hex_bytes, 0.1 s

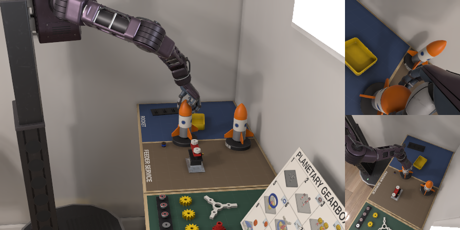R 62 722 1555, -29 96 0, 96 29 2, 46, tips 12 10 105, 20 69 106, 5 69 106, -8 36 48, -18 35 43. Base. Camera 873, 0 44 90, 100 -1 0

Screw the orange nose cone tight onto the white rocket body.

7F87FB8007FF8D0A869DB8008008008008008008008008008008008007FF7F980D800800800
